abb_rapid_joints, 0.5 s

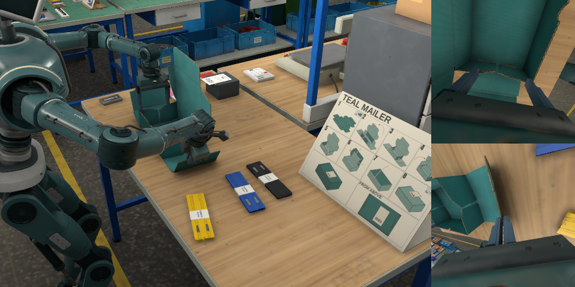R joints 77 61 -91 92 110 -67 21, 465 -258 70, -3 47 -88, 4 -88 -47, 4. L joints 79 35 -85 97 82 -89 -27, 465 130 90, -2 -2 -100, -100 -3 2, 100. Torso joints 429. Base. Camera 83 -1348 849, 34 78 -53, 91 -41 -1
T_ROB_R: MoveAbsJ [76.9,61.3,-90.6,91.9,110.4,-66.9,20.5], vmax, fine, tool0;
T_ROB_R: g_MoveTo 4.4;
T_ROB_L: MoveAbsJ [78.5,34.9,-85.1,96.7,82.4,-88.8,-26.7], vmax, fine, tool0;
T_ROB_L: g_MoveTo 100.0;
Set_torso [429.0];
Set_base [0.0,0.0,0.0];

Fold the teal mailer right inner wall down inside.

T_ROB_R: MoveAbsJ [75.9,60.4,-91.3,91.0,114.0,-64.4,18.5], vmax, fine, tool0;
T_ROB_R: g_MoveTo 4.1;
T_ROB_L: MoveAbsJ [78.7,35.0,-84.9,96.8,82.6,-89.3,-26.6], vmax, fine, tool0;
T_ROB_L: g_MoveTo 99.5;
Set_torso [427.2];
Set_base [-0.1,0.0,0.0];
